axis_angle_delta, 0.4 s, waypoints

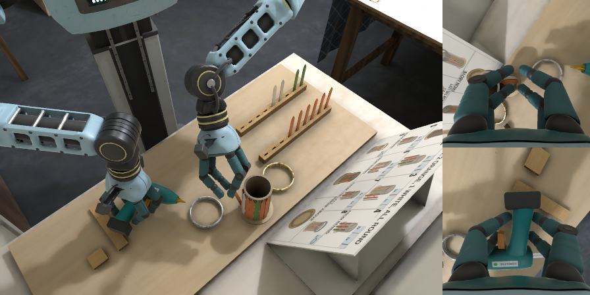R 504 -152 72, 10 -15 -98, -73 -69 3, 29, tips 19 -15 131, 19 31 131, -19 27 131, -19 -33 130. L 572 42 123, 61 -9 -79, -55 -76 -34, 7, tips 19 12 131, 19 -12 130, -19 -11 131, -19 10 131. Base. Camera 893 -107 777, -52 23 -82, 43 90 -3

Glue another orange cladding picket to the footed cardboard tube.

right position: 0.0 0.0 0.1; rotation: 0.95 0.31 0.00 0.1; gripper: 1.4; thumb: 0.0 0.5 -0.1; index: -0.1 -0.6 -0.1; middle: 0.0 -0.7 -0.1; ring: 0.0 0.6 0.0
left position: -0.2 -0.3 0.7; rotation: 0.81 -0.58 0.02 23.3; gripper: 2.6; thumb: 0.0 1.0 0.0; index: 0.0 -0.9 0.1; middle: 0.0 -0.9 0.0; ring: 0.0 1.0 0.1
base: 0.0 0.0 0.0
